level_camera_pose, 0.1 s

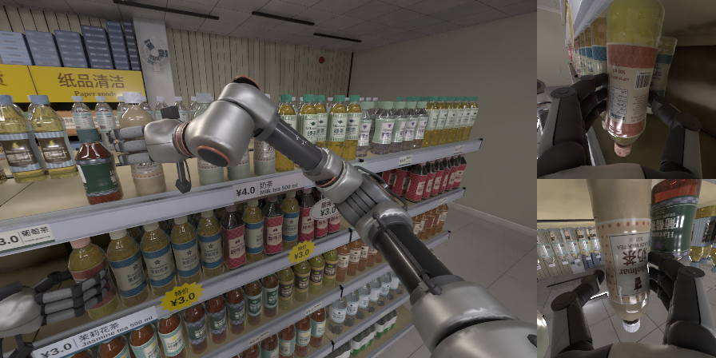R -261 85 445, -83 14 54, -54 0 -84, 60, tips 0 -41 145, 23 35 147, 0 36 147, -23 39 147. L -396 373 372, 50 16 85, -86 0 51, 54, tips 0 39 145, 23 -33 147, 0 -33 147, -23 -34 147. Base. Camera 1649, 0 35 94, 100 0 0
R435521361417514554446500416060t500500500i500500500m500500500r500500500 L401593343550516585414500551054t500500500i500500500m500500500r500500500 B500500500

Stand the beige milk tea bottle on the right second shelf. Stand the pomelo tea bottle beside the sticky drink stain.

R435521361417514554446500416054t500507500i500499500m500501500 L401593343550516585414500551037t500482497i500509499m500509499r500510498
